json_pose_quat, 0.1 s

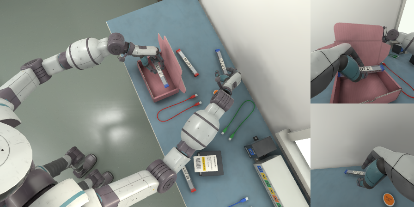R 1013 -227 895, 35 65 -67, 88 -48 -1, 25, tips 21 26 153, 22 88 154, 9 54 92. L 769 25 922, -2 -66 -75, -89 35 -28, 9, tips 24 -38 153, 23 -78 155, 9 -56 79. Base. Camera 394 -311 2123, 18 17 -97, 70 -71 1
{"right": {"position": [1.013, -0.227, 0.895], "rotation": [0.211, -0.789, -0.464, -0.344], "gripper": 0.025, "thumb": [0.021, 0.026, 0.153], "index": [0.022, 0.088, 0.154], "middle": [0.009, 0.054, 0.092]}, "left": {"position": [0.769, 0.025, 0.922], "rotation": [0.190, 0.489, -0.799, 0.295], "gripper": 0.009, "thumb": [0.024, -0.038, 0.153], "index": [0.023, -0.078, 0.155], "middle": [0.009, -0.056, 0.079]}, "base": [0.000, 0.000, 0.000]}

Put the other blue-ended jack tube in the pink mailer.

{"right": {"position": [1.051, -0.224, 0.885], "rotation": [0.192, -0.804, -0.455, -0.331], "thumb": [0.021, 0.027, 0.153], "index": [0.022, 0.090, 0.154], "middle": [0.008, 0.054, 0.093]}, "left": {"position": [0.768, 0.025, 0.921], "rotation": [0.192, 0.488, -0.798, 0.296], "gripper": 0.000, "thumb": [0.024, -0.042, 0.152], "index": [0.023, -0.073, 0.154]}}
